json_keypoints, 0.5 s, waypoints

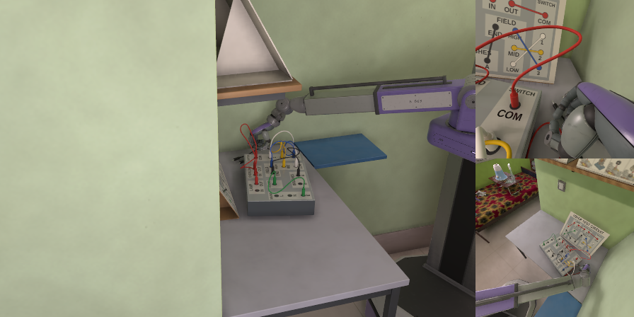R 551 -649 863, 27 31 -91, 67 -74 -5, 0, tips 17 38 104, 20 54 103, 6 36 87, -9 31 78, -18 32 70. Base. Camera 1866 964 1928, -53 -71 -47, -80 60 0
{"arm": {"points": [518.2, -686.7, 972.5, 543.9, -641.6, 863.8, 557.4, -656.3, 862.7], "thumb": [17.2, 37.9, 104.2], "index": [19.5, 54.3, 102.7], "middle": [6.1, 36.0, 86.5], "ring": [-8.8, 31.2, 78.1], "little": [-18.1, 32.3, 69.8]}, "base": [0.0, 0.0, 0.000]}

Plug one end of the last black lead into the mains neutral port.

{"arm": {"points": [523.3, -680.4, 944.1, 544.7, -625.8, 838.9, 561.4, -637.6, 838.2], "thumb": [17.2, 42.1, 103.8], "index": [19.1, 52.8, 102.2], "middle": [5.8, 36.0, 86.9], "ring": [-8.8, 31.0, 77.5], "little": [-17.8, 32.2, 69.7]}, "base": [-0.1, -0.1, 0.000]}
